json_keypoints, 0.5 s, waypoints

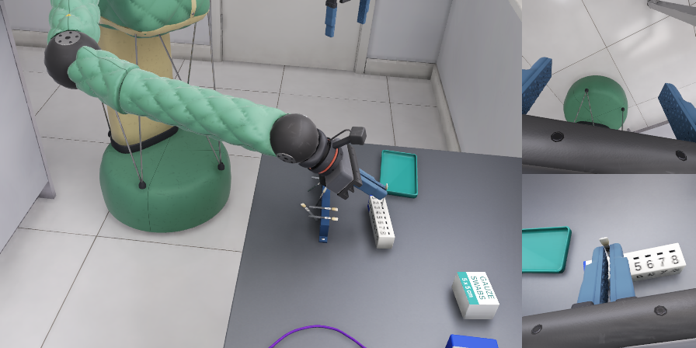R 1123 -232 77, 56 60 -57, 73 -68 -1, 5. L 769 67 213, 0 0 -100, 0 -100 0, 110. Camera 1542 -961 755, -56 55 -62, 68 73 3
{"right": {"points": [1056.5, -304.6, 145.8, 1114.5, -223.7, 77.6, 1132.4, -240.6, 77.3]}, "left": {"points": [769.6, 67.2, 332.8, 769.5, 2.5, 212.7, 769.3, 132.5, 213.0]}}

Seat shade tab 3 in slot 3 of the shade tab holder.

{"right": {"points": [1057.1, -301.9, 144.0, 1114.2, -220.4, 75.8, 1133.7, -238.6, 75.5]}, "left": {"points": [769.4, 67.8, 332.9, 769.3, 2.9, 212.9, 769.1, 132.9, 213.0]}}
